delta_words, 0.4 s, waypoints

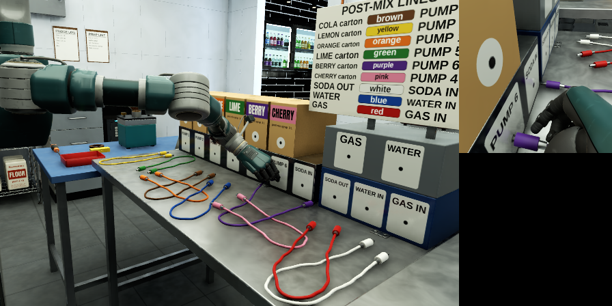R 152 323 1050, 52 79 34, 55 -1 -83, 15, tips 15 26 124, 15 68 125, 6 43 74, -10 40 66, -21 39 59. Base. Camera 1195, 1 23 97, 100 -3 0

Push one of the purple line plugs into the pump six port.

R left 1 down 1 near 1 tipaway 1 ccw 2 tipright 1 close 1t500500500i500499500m500500500r500499500l500500500 B500500500
